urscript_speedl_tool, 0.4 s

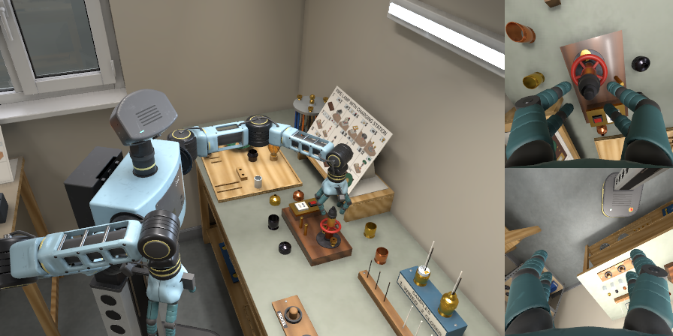R -159 751 522, 0 100 0, 20 0 98, 112, tips 19 -66 131, 19 66 131, -19 66 131, -19 -66 131. L 281 999 1116, 0 100 0, -100 0 -8, 48, tips 19 32 131, 19 -32 131, -19 -31 131, -19 31 131. Base. Camera 1175, 0 59 80, 100 0 0

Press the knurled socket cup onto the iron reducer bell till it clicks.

speedl(in_tool([0.000, 0.000, 0.000, 0.00, 0.00, 0.00]), a=5) # right
rq_move(0) # right
set_thumb([0.000, 0.000, 0.000]) # right
set_index([0.000, 0.000, 0.000]) # right
set_middle([0.000, 0.000, 0.000]) # right
set_ring([0.000, 0.000, 0.000]) # right
speedl(in_tool([-0.001, 0.001, -0.087, 0.00, 0.00, -0.01]), a=5) # left
rq_move(144) # left
set_thumb([0.000, 0.000, 0.000]) # left
set_index([0.000, 0.000, 0.000]) # left
set_middle([0.000, 0.000, 0.000]) # left
set_ring([0.000, 0.000, 0.000]) # left
set_base([0.000, 0.000, 0.000])
